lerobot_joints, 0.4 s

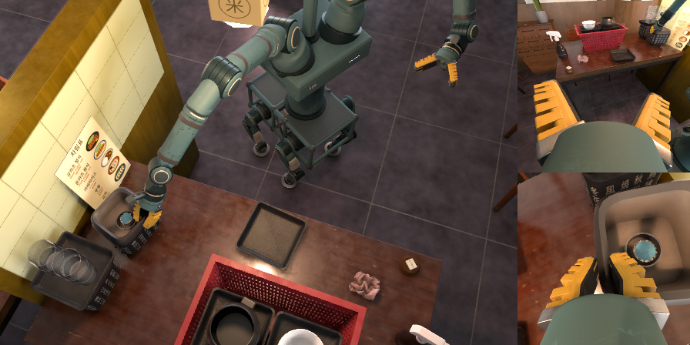R joints 61 44 -25 69 54 12 134, 252 -902 141, 19 -64 -74, -96 -28 0, 13. L joints 9 25 -5 122 74 62 22, 502 99 304, 25 -94 -25, -96 -21 -17, 87. Torso joints 95. Camera 911 -883 1488, -37 25 -89, 61 79 -4
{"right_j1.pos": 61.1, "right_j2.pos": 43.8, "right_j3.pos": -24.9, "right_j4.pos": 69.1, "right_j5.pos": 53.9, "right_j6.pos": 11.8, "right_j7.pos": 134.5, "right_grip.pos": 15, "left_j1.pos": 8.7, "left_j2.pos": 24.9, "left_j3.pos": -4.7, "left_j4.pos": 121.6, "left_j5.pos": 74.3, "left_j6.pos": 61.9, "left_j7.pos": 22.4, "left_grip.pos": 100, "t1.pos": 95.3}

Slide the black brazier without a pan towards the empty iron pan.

{"right_j1.pos": 60.6, "right_j2.pos": 41.7, "right_j3.pos": -23.1, "right_j4.pos": 72.8, "right_j5.pos": 54.2, "right_j6.pos": 9.3, "right_j7.pos": 132.8, "right_grip.pos": 7, "left_j1.pos": 5.1, "left_j2.pos": 27.7, "left_j3.pos": -1.8, "left_j4.pos": 123.4, "left_j5.pos": 81.4, "left_j6.pos": 55.8, "left_j7.pos": 20.2, "left_grip.pos": 54, "t1.pos": 95.3}
